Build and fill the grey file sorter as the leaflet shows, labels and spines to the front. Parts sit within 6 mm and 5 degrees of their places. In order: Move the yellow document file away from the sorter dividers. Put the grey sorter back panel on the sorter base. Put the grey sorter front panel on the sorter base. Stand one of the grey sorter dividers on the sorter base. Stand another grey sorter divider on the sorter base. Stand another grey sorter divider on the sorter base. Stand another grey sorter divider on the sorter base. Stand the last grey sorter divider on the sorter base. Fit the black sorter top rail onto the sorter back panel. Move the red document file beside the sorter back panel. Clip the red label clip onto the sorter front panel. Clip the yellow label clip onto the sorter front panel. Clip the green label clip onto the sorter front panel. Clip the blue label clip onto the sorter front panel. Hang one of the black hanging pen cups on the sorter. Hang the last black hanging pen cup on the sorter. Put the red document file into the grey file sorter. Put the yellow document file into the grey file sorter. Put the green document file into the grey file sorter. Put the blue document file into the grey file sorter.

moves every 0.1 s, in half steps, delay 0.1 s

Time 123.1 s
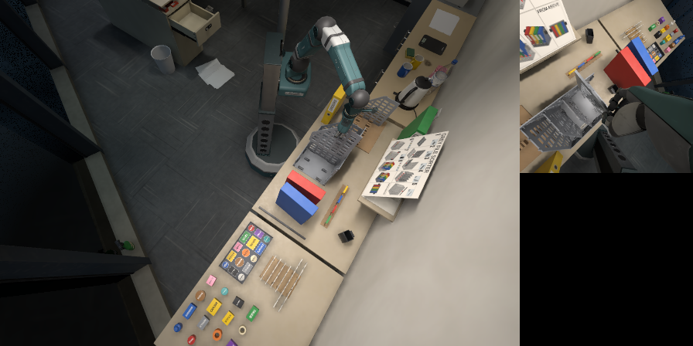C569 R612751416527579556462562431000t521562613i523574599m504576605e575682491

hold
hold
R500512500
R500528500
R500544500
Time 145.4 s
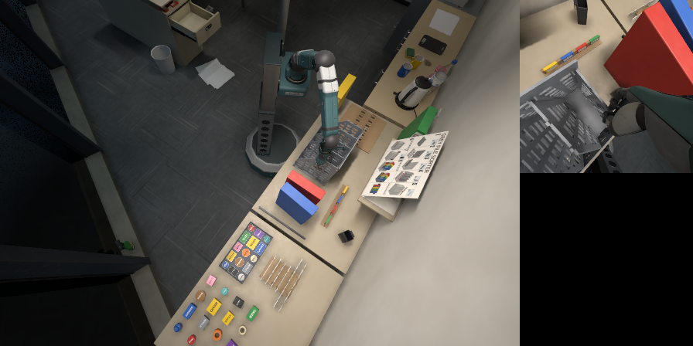C569 R599809400527579555463562431000t521564613i523576598m504577605e576701465

hold
R500500500
hold
Rt498490506i500499500m500499500
Rm500500501
Rt498490506i500501500m500501500
Rt498489505i500501500m500501500
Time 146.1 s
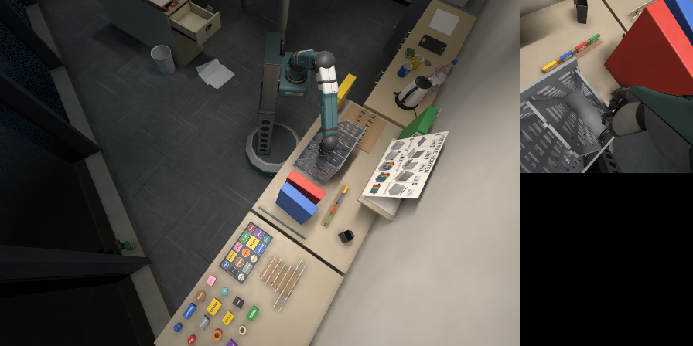C569 R599811400527579555463562431003t519558616i523575598m504577605e577701464

Rt498489505
Rt498492503
hold
hold
hold
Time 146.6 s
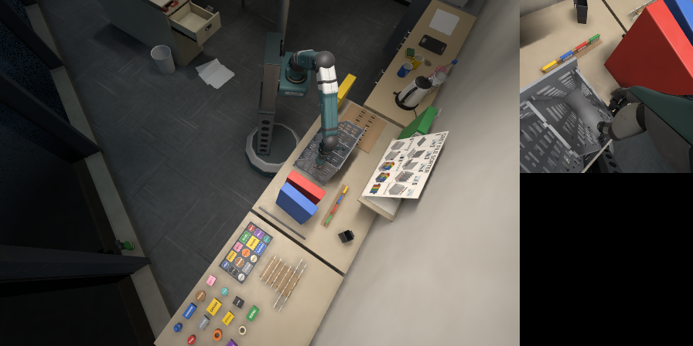C569 R599811400527579555463562431017t517545622i523576598m504578605e576701464

hold
R499492496500502500500
R495480493t500501500
R495458493
R498440502
R496442520
R490456541
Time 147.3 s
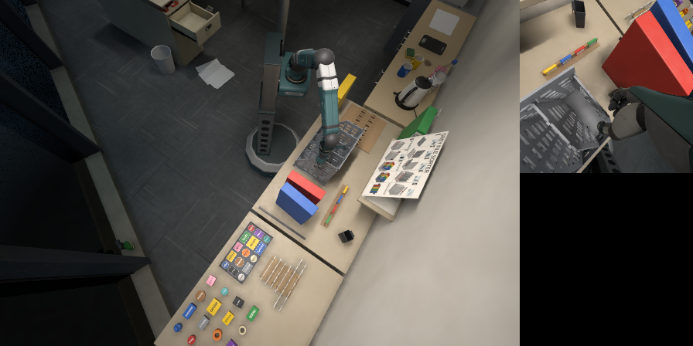C569 R598803399528579555462562431016t517546622i523576598m504578605e576698467

R484476564
R479492580502500500500
R481500572502502500500
R483502550
R489502524
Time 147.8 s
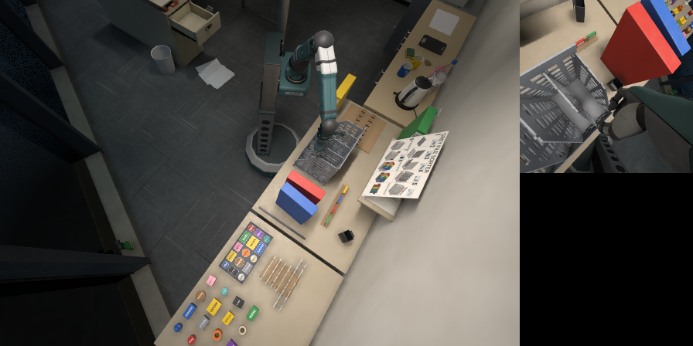C569 R594797415528579555462562431016t517546622i523576598m504578605e573688480

hold
R500500500500500500500
hold
hold
B497500495
B491500487
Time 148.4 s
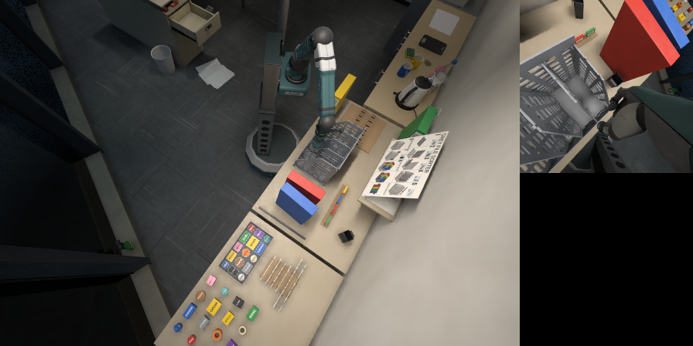C569 R593797418529579555461562432016t517546622i523576598m504578605e572686482

B485500477
B479501467
B473501458
R498500500 B468501451
B463502444
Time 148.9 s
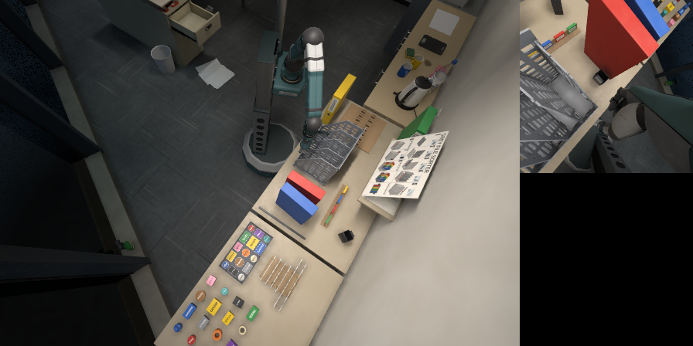C569 R574797416534579552455562436016t517546622i523576598m504578605e559686481

B458503435
R496498499 B455503430
B452503427
B449504423
B447504419
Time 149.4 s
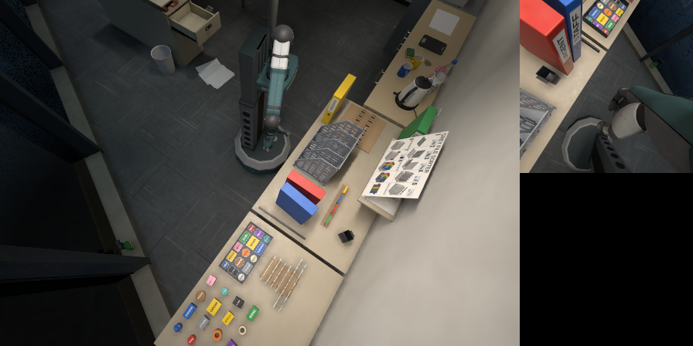C569 R529797416544579543442562447016t517546622i523576598m504578605e525686484

R498500502500502500500 B446504419
B446504419
B447504419
B448504420
B449504424
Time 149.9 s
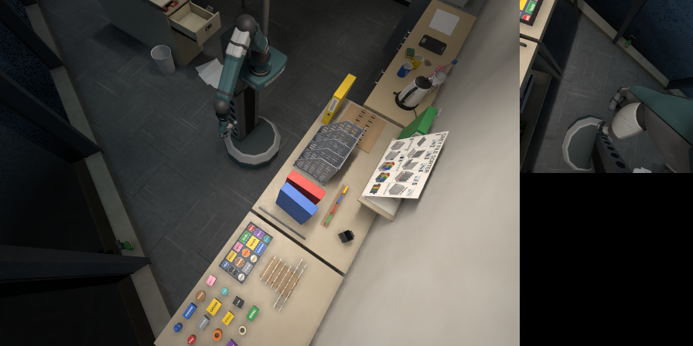C569 R469797433555579528429562467016t517546622i523576598m504578605e485686500

B452504428
B456503433
R504500499 B460503440
R504500499 B464502446
B469502454
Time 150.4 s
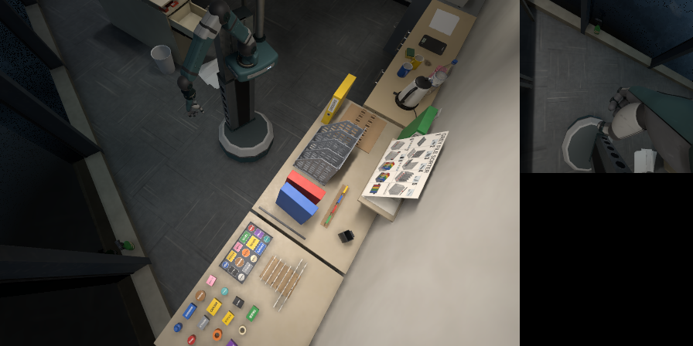C569 R419797467561579511422562489016t517546622i523576598m504578605e456686522

B474502462
B480501471
R503500496500498500500 B487501481
B493501489
R505500497 B499501493
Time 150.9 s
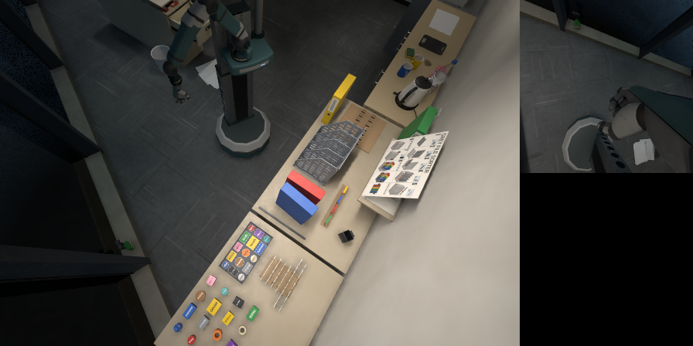C569 R400797486562579503421562499016t517546622i523576598m504578605e444686536

R502500498 B506501491
B513501484
B520500474
B526500465
R500500500 B532499457
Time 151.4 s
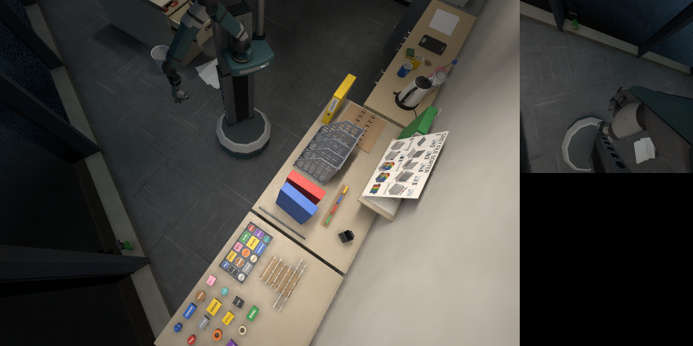C569 R399797485562579501421562502016t517546622i523576598m504578605e445686534

B537499450
R498500500 B543498443
B549497437
B554497432
B558496429
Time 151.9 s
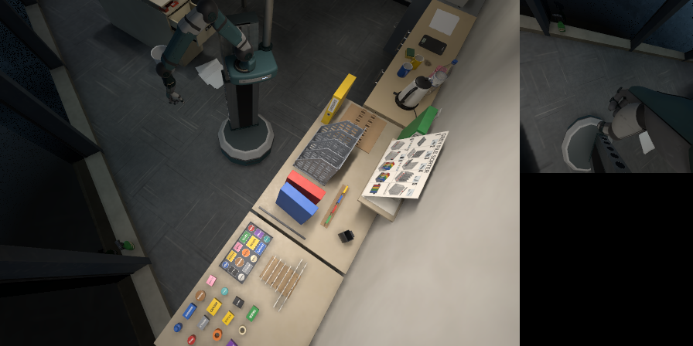C569 R391797480561579490423562515016t517546622i523576598m504578605e444686520

B562495423
B565494419
B568494418
B570494418
R500500502500502500500 B572493416
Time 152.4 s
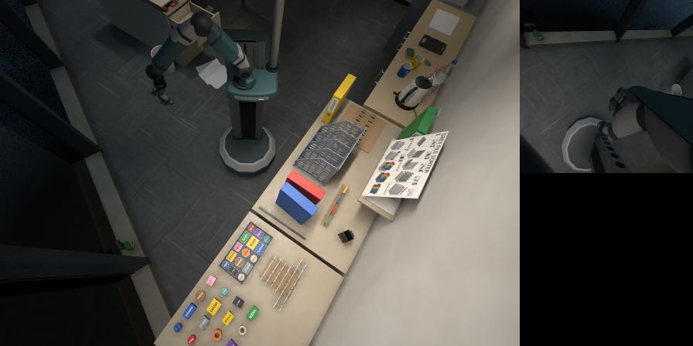C569 R378797475557579476429562534016t517546622i523576598m504578605e439686498

B572493415
B573493416
B573493418
B572493419
B570494422
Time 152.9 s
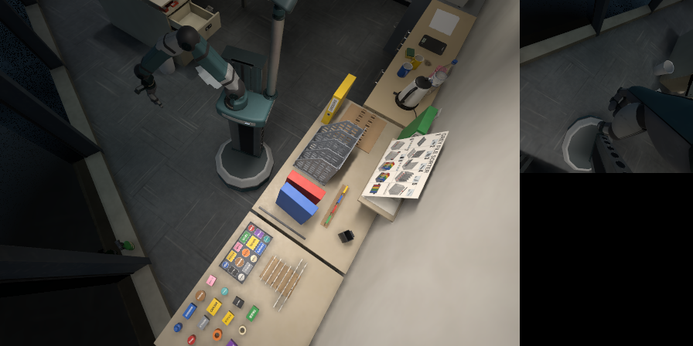C569 R359797473544579457445562557016t517546622i523576598m504578605e426686475

B568494424
B565494425
B562495429
B559495435
R498500500 B554496440
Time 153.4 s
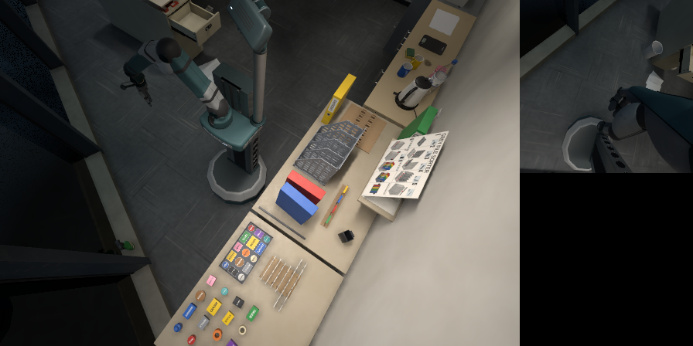C569 R343797475530579446464562570016t517546622i523576598m504578605e408686458

B549496445
B544497451
B539497459
B533498467
R500500498500498500500 B526498474
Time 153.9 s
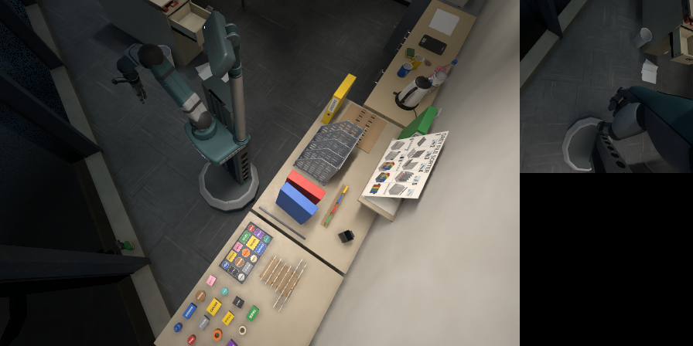C569 R332797481518579441480562576016t517546622i523576598m504578605e392686450

B520499481
R502500500 B514499488
B507499495
B503499500
B503499505
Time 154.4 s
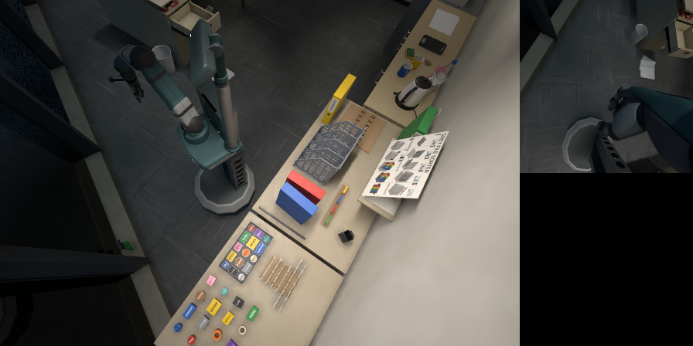C569 R328797482514579440484562577016t517546622i523576598m504578605e385686448

B507499511
B512499518
B517500527
R498500498 B522500536
R499500496 B526500544
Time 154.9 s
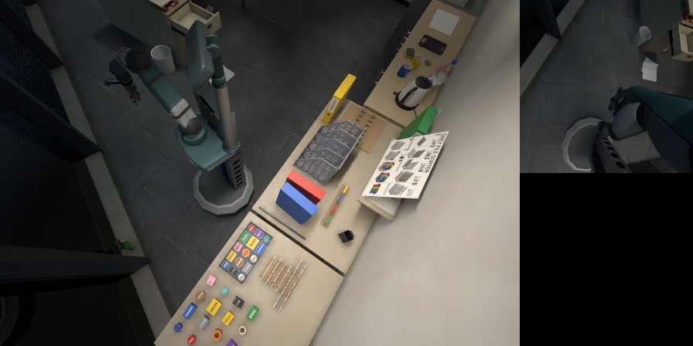C569 R322797475517579440481562576016t517546622i523576598m504578605e381686443

B529501553
B533502562
B537502566
B540503569
R498500498 B544504574
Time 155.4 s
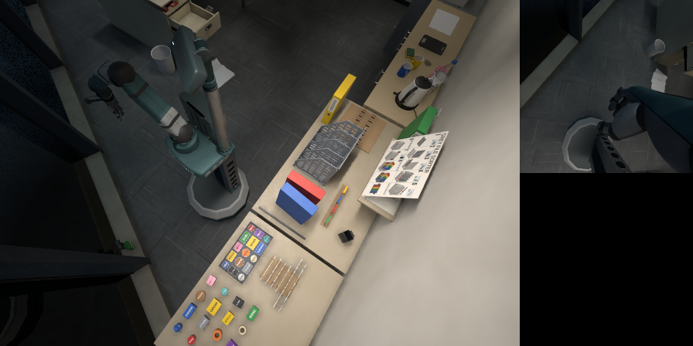C569 R306797450525579443471562573016t517546622i523576598m504578605e367686424

B547504578
B549505579
B551505582
B554506583
B556506585
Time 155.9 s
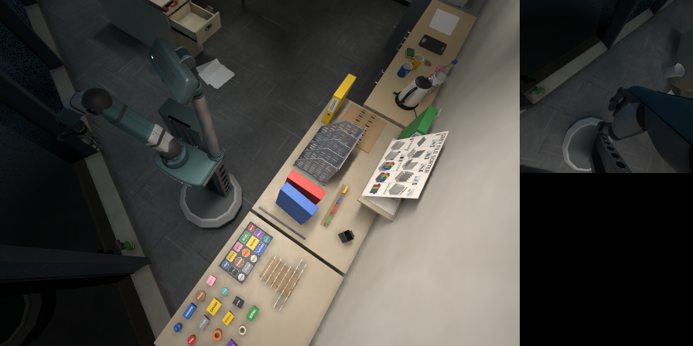C569 R285797394540579453451562562016t517546622i523576598m504578605e352686390

B557506585
B558506585
B558507585
B559507585
B559506583
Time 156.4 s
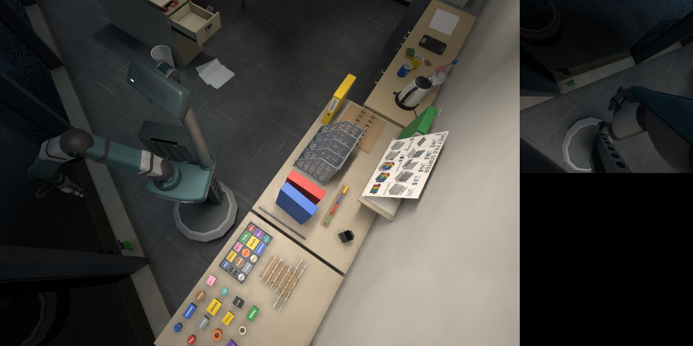C569 R282797328553579468434562543016t517546622i523576598m504578605e347686345

B559506581
B558506583
B557506582
B556506579
B555505576
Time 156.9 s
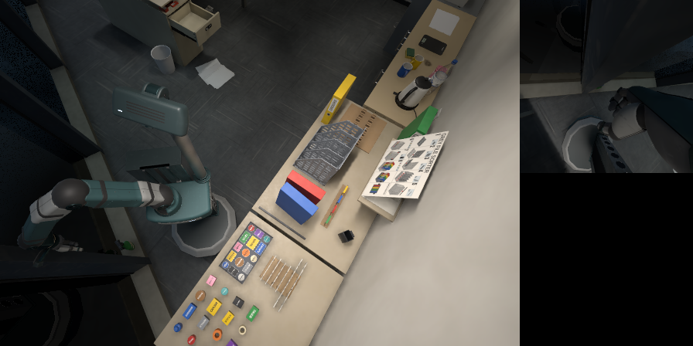C569 R301797263560579487424562520016t517546622i523576598m504578605e357686300

B552505573
B550505571
B547505567
B545504561
B542503555
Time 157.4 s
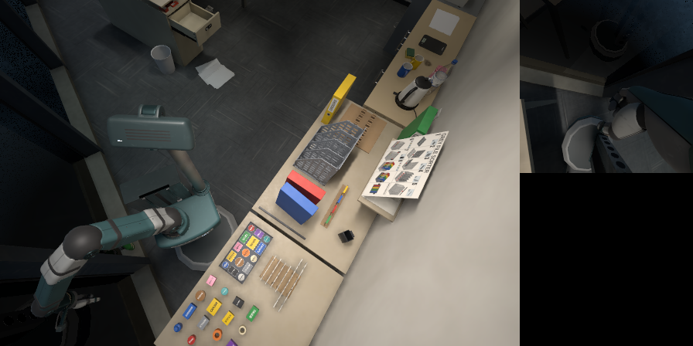C569 R330797217562579503421562499016t517546622i523576598m504578605e377686264

B539503550
B535503546
B531502540
R498498502 B527502532
B523501527
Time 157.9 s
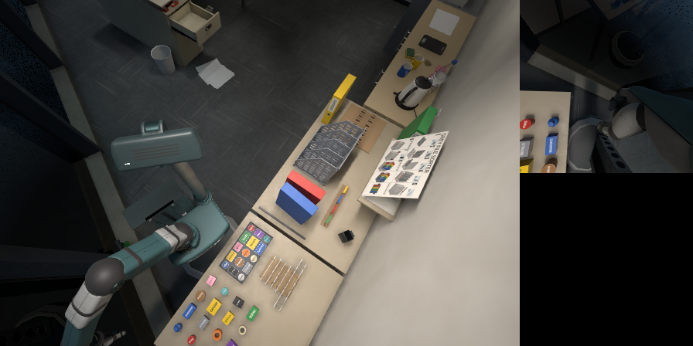C569 R367797183559579517424562481016t517546622i523576598m504578605e398686242

R498500502 B520501521
B515501517
R498500502 B511501512
B507501508
hold
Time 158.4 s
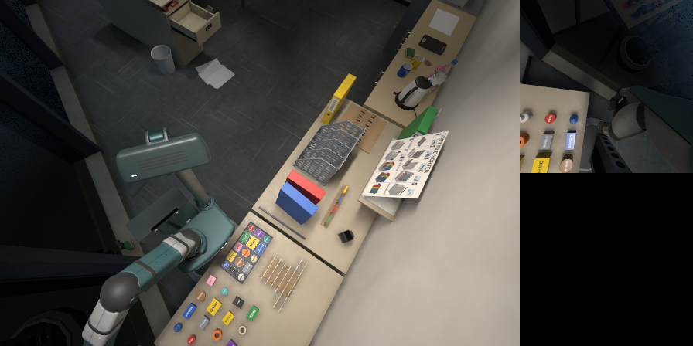C569 R383797172557579523426562474016t517546622i523576598m504578605e409686234

hold
R500500502
hold
hold
hold
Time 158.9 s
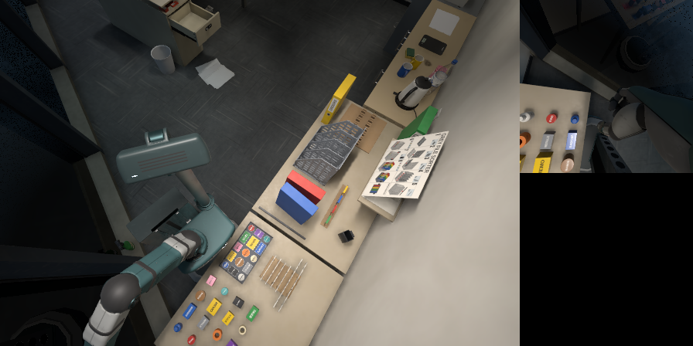C569 R383797172558579523426562474016t517546622i523576598m504578605e409686233

hold
hold
Rt500499500 B500500500
Rt499494502i500502508m500501502
Rt498477505i499510521m500506508
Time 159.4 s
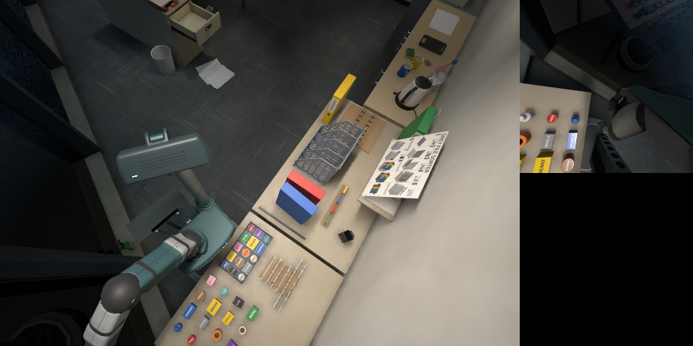C569 R384797171557579523426562473017t517546622i523576598m504578605e409686233

Rt499458504i498523524m500517516
Rt500452500i498528515m500524517
Rt500462496i499517505m500518510
hold
Ri500500501m500505501
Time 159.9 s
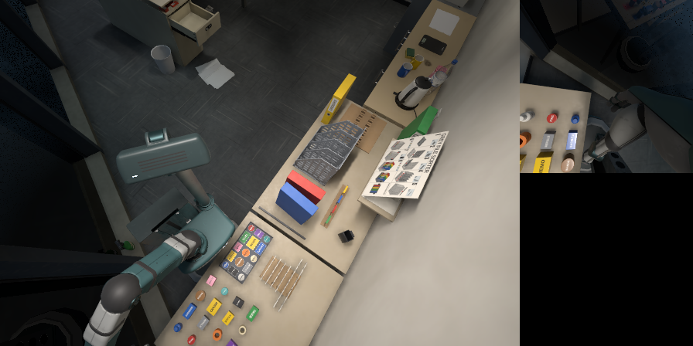C569 R384797171557579523426562473096t515494625i521606624m504602624e409686233

hold
hold
hold
hold
B502500503
B508500511
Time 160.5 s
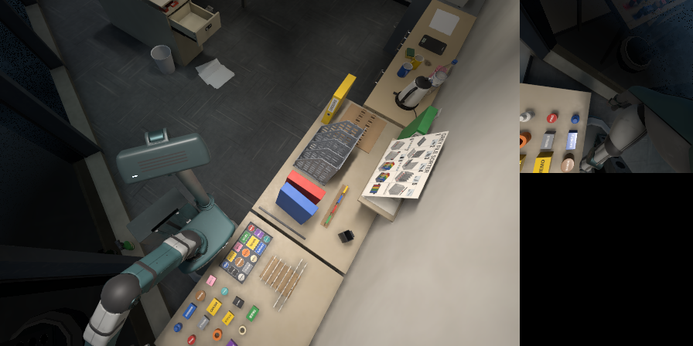C569 R384797171557579523426562473096t515488623i521606624m504606625e409686233

B513500517
B510500511
hold
hold
hold
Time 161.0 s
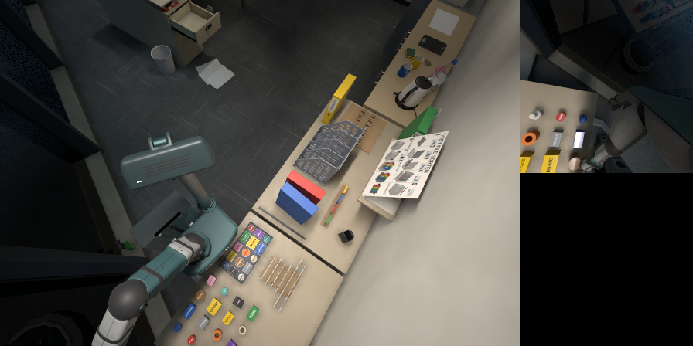C569 R392797167556579525427562471096t515488623i521606624m504606625e414686230

hold
hold
hold
hold
hold
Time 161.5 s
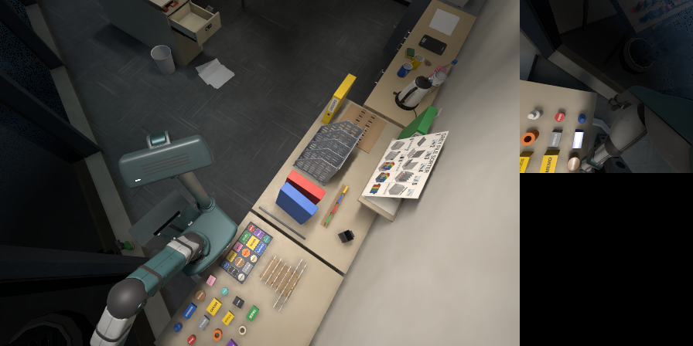C569 R391797167557579525427562471096t515488623i521606624m504606625e414686230

hold
hold
hold
hold
hold
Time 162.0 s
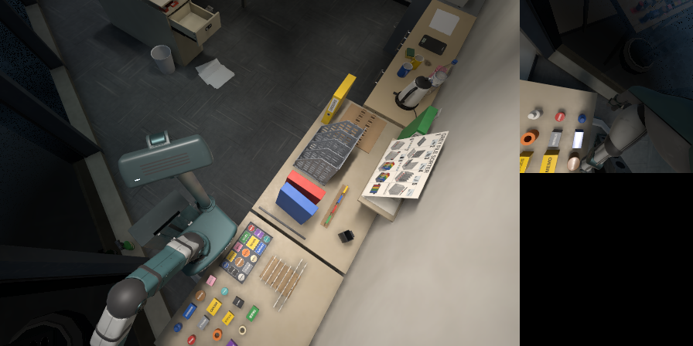C569 R391797167557579525427562471096t515488623i521606624m504606625e414686230

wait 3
R524500515502494498500t500512501i500494501m500492500
R548502529507488497500t500517501i500488501m500487500
R571508544509484496500t500516501i500486501m500488500
R584516552511480496500t500513500i500489500m500488500
R589520557511476494500t500514500i500489500m500488500
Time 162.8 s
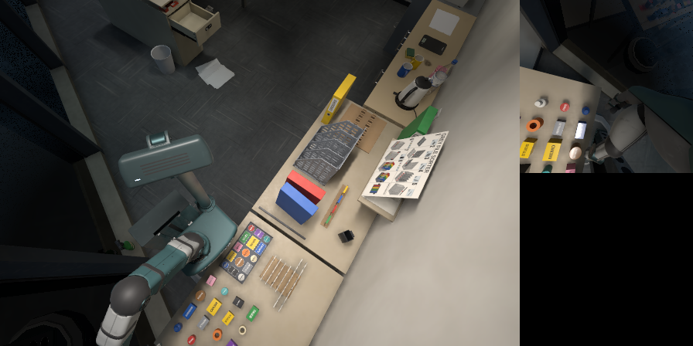C569 R400798173556576532431564468077t515503624i521594626m504595625e418684232

R589522559511472496500t500514500i500489500m500488500
R588522561511470496500t500513500i500489500m500488500
R588522563511470496500t500510500i500489500m500488500
R586524563511466496500t500508500i500488500m500488500
R584526562509462498500t500499500i500498500m500499500
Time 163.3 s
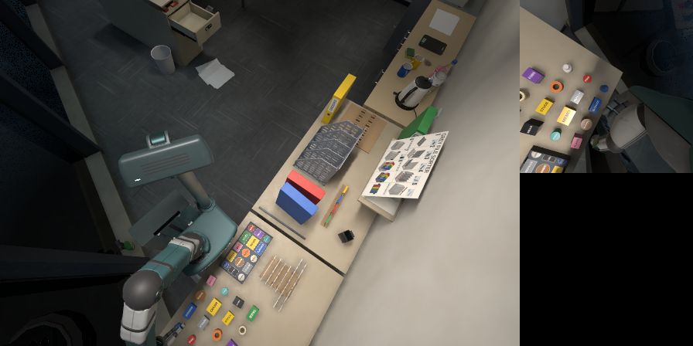C569 R424803189548570552443570458041t515521624i521578626m504577625e427681236

R584526564507460497500t501509498i500493498m500497499
R583526566509458498500t500501500i500497500m500499500
R581528566507452497500t501512497i500489498m500494499
R581528566507448497500t500499501i500498501m500497501
R579528567505444497500t500502500i500499500m500499500
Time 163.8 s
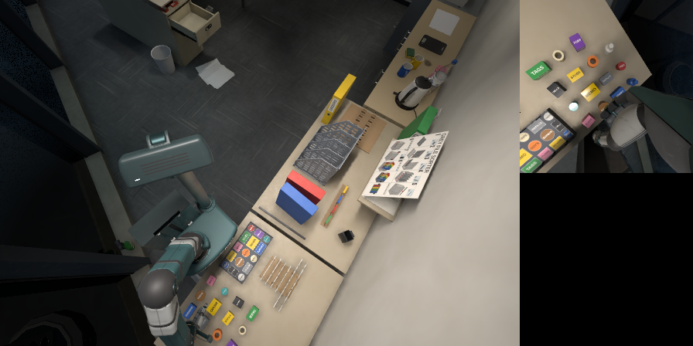C569 R445809206528566570460575446028t515527624i521569625m504571625e437680236

R579530569503442496500t500509498i500495499m500497499
R578530571503438496500t500497501i500501500m500498500
R576530571503434496500
R574530573501430494500m500500501
R572530572499428494500
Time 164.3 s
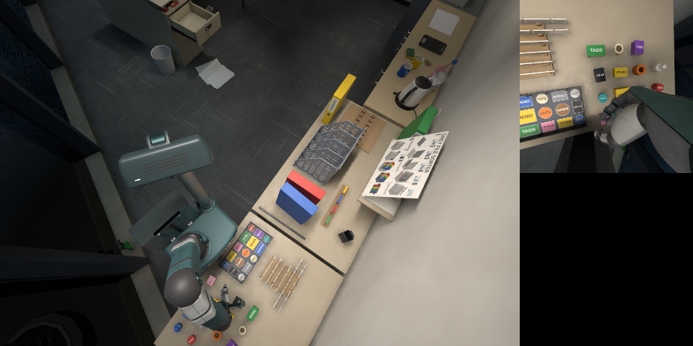C569 R469818227483563576499577436021t516530624i521565625m504567625e455683238

R572532574499426492500
R570532574498426489500
R569534578498426487500
R567534579497426485500
R565536579497428481500
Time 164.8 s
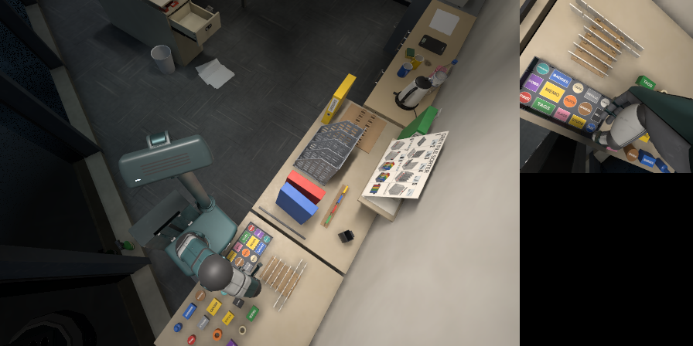C569 R488826248443566549545575451026t515526625i521567625m504567625e475687248

R562536581498428477500
R560536582498428475500
R560536584497430471500
R557538586498430467500
R557538590498432465500
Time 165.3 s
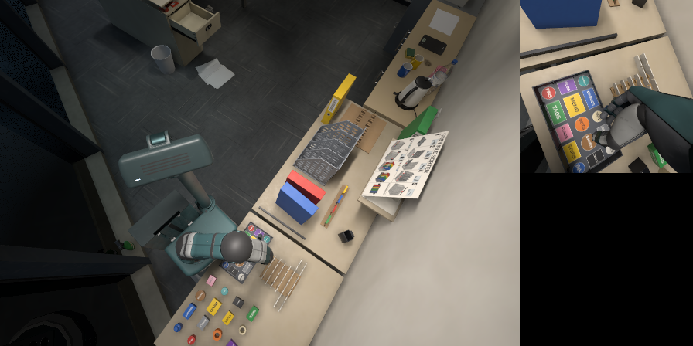C569 R505836269439579506579561492026t515526625i521567625m504567625e488693266

R554540591499432461500
R554542591500434457500
R555542589498436455500
R555544587498438453500
R557544586497442451500
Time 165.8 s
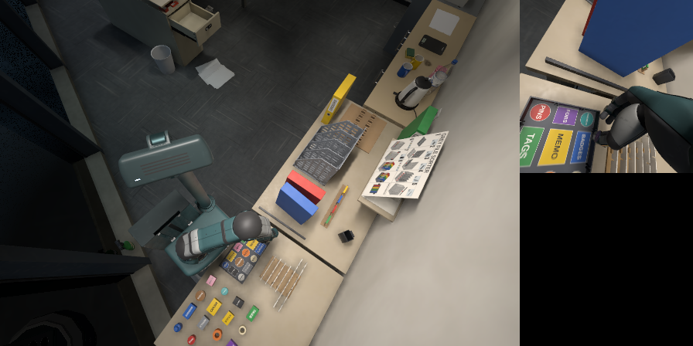C569 R521847290476594476584533544026t515526625i521567625m504567625e496702284

R560546580497446451500
R564546575495452450500
R561544566494458454500
R550536550496472467500
R533524532498484479500
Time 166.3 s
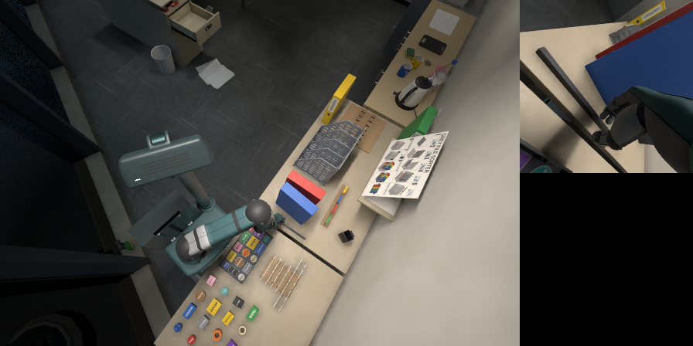C569 R539859310529591471562505578026t515526625i521567625m504567625e505720298

R516512515498492489500
hold
R500500502500500498500
hold
hold
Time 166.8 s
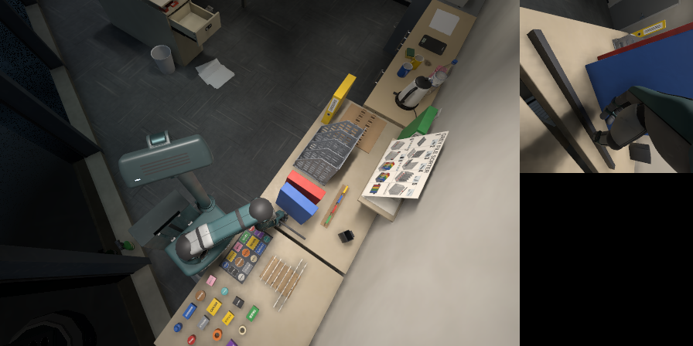C569 R544862314540588473556500583026t515526625i521567625m504567625e507726301

R502516502
R503528505502502502500
R504530503
R500524502
R498522500
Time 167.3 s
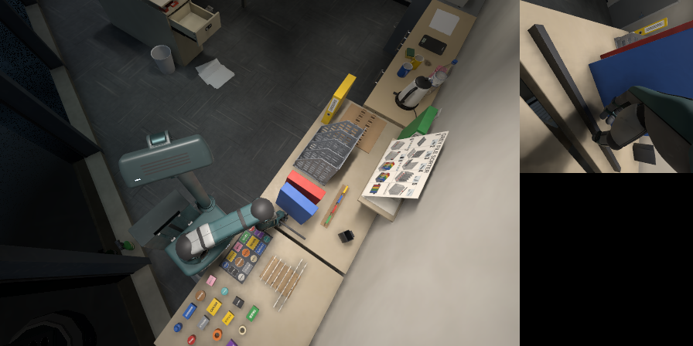C569 R544866314539588473557500582026t515526625i521567625m504567625e508730302

R500520500
R500512500
hold
Ri500501501
hold
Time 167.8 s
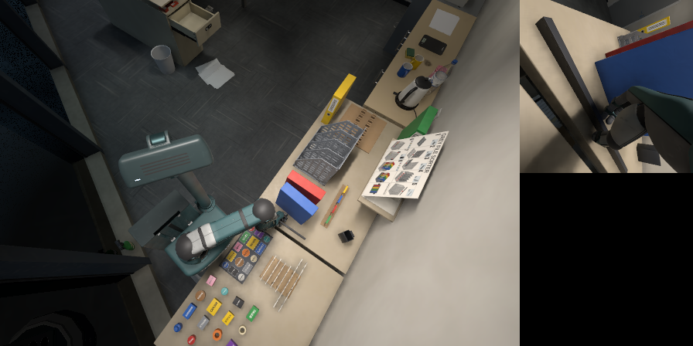C569 R544870314539588473557500582026t515526625i521566625m504567625e509734302

Rt500507500i500497501m500495500
Rt500506500i500495500
Rt500506500i500494500m500495500
Rt500505500i501493500m500495500
Rt500505500i501493500m500495500
Rt499505500i500493500m500495500
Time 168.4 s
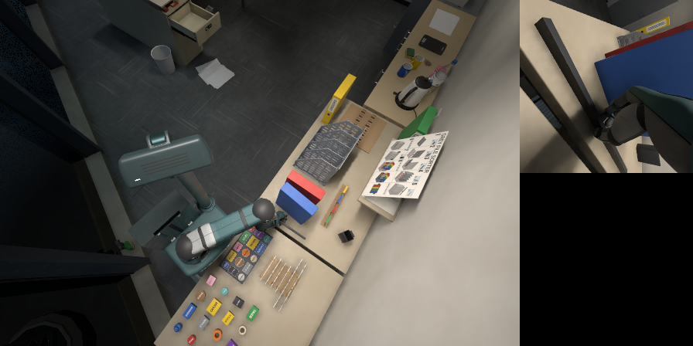C569 R544870315539588473557500582014t516533625i521562626m504561625e509734302

Rt499505500i500491499m500495500
Rt500502499i500496498m500499499
Rt501509497i500492497m500498498
Rt502517493i499489495m500496497
Rt502521492i499487495m500494498
